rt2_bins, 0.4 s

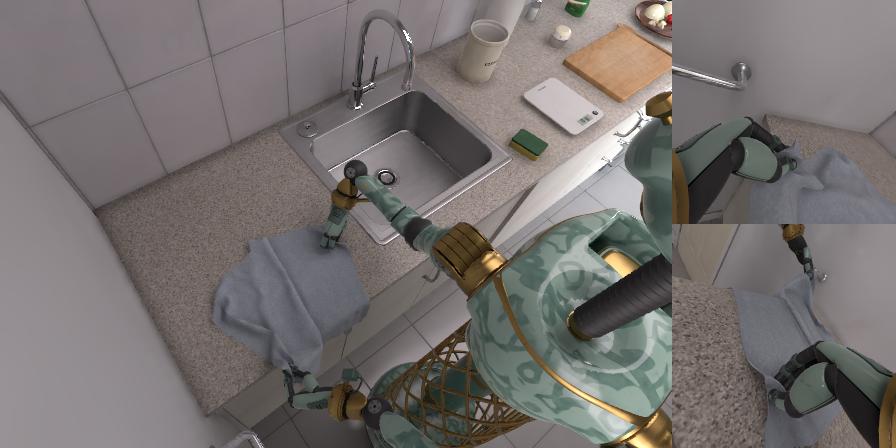R 107 -472 921, 2 1 -100, 93 37 3, 8, tips 13 30 103, 17 51 104, 3 51 104. L 377 -263 984, -12 -93 -35, -98 4 22, 0, tips 14 -40 102, 19 -46 107, 4 -31 101. Camera 453 -81 1867, -35 -39 -85, -80 60 5

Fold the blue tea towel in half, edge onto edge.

0 127 129 126 128 128 128 255 131 150 118 128 112 122 128 118 125 127 129 128 128 128 128 255 128 128 128 128 128 128 128 128 128
